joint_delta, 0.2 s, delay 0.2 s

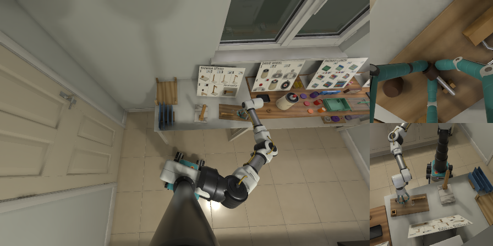R joints 61 37 -70 66 66 -76 -4, 705 -335 23, 10 2 -99, 85 51 10, 16, tips 0 -13 199, 11 7 199, -14 10 199. Torso joints 399. Base. Camera 44 10 1139, 34 12 -93, 33 -94 -1

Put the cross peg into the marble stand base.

R513513508528505474510485t500513495i487492494m516487493
